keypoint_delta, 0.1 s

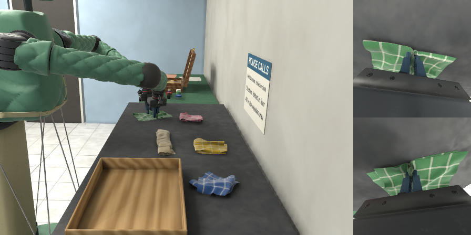R -121 565 1883, -11 97 21, -87 0 -49, 5. L -162 565 1958, 12 97 -22, 88 0 48, 11. Base. Camera 1431, 1 29 96, 100 -2 0

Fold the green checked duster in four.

R502502500503499503496499498 L500502500497499499507500505 B500500500
